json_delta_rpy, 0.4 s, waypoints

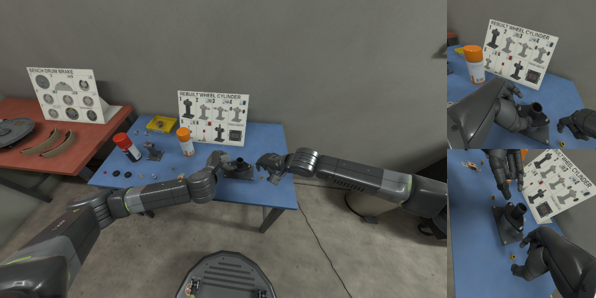R 510 -114 43, 0 0 -100, 74 67 0, 26, tips 15 18 124, 15 75 126, 6 44 74, -10 40 66, -22 39 59. L 515 33 107, 44 -61 -67, -83 -56 -3, 30, tips 15 -15 124, 15 -78 126, 6 -43 72, -10 -41 61, -22 -40 57. Base. Head 7 40. Camera 160 9 612, 63 9 -77, 12 -99 -2

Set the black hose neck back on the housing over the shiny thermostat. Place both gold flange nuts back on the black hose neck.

{"right": {"position": {"x": 0.4, "y": -0.2, "z": 0.0}, "thumb": {"thumb_x": 0.0, "thumb_y": 0.1, "thumb_z": 0.0}, "middle": {"middle_x": 0.0, "middle_y": 0.0, "middle_z": 0.1}, "ring": {"ring_x": 0.0, "ring_y": 0.0, "ring_z": -0.4}, "little": {"little_x": 0.2, "little_y": -0.4, "little_z": 0.2}}, "left": {"position": {"x": 0.4, "y": 35.3, "z": -2.5}, "rotation": {"roll": 14.7, "pitch": 2.0, "yaw": -20.6}, "grip": 0.31, "thumb": {"thumb_x": 0.0, "thumb_y": -1.0, "thumb_z": 0.0}, "index": {"index_x": 0.0, "index_y": -0.1, "index_z": 0.0}, "middle": {"middle_x": 0.0, "middle_y": -0.5, "middle_z": 2.4}, "ring": {"ring_x": 0.1, "ring_y": 0.4, "ring_z": 4.6}, "little": {"little_x": 1.0, "little_y": 0.2, "little_z": 1.9}}, "base": {"forward": 0.1, "left": 0.1, "turn_left": 0.0}, "head": {"pan": -0.2, "tilt": 0.0}}
